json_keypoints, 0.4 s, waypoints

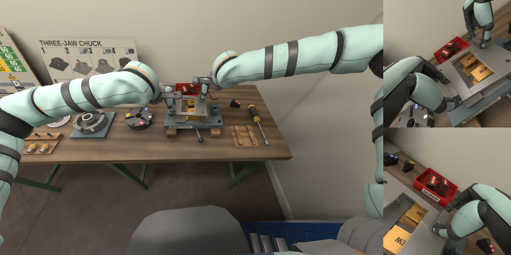R 569 -91 141, 2 26 -97, 100 -9 -1, 13, tips 13 21 104, 12 56 105, 5 38 53. L 503 20 150, -2 -25 -97, -100 8 0, 13, tips 13 -21 104, 12 -56 105, 6 -38 53. Base. Camera 158 -8 489, 59 -7 -81, -9 -100 2
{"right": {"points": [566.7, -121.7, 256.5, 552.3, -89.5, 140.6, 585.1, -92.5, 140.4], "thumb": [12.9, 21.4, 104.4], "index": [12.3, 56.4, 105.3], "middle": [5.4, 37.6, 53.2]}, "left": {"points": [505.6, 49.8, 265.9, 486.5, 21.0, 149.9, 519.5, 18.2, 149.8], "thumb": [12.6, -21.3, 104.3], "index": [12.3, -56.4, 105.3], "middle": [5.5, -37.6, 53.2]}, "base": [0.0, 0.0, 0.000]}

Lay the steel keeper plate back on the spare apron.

{"right": {"points": [578.5, -148.7, 250.1, 570.4, -116.7, 134.3, 590.4, -118.2, 134.2], "thumb": [14.0, 38.3, 99.4], "index": [15.0, 40.9, 100.4], "middle": [5.4, 37.7, 53.2]}, "left": {"points": [515.2, 24.1, 259.8, 503.6, -6.4, 143.9, 523.6, -7.8, 144.0], "thumb": [14.5, -36.8, 100.2], "index": [14.8, -40.4, 100.5], "middle": [5.5, -37.7, 53.2]}, "base": [-0.1, 0.1, 0.000]}
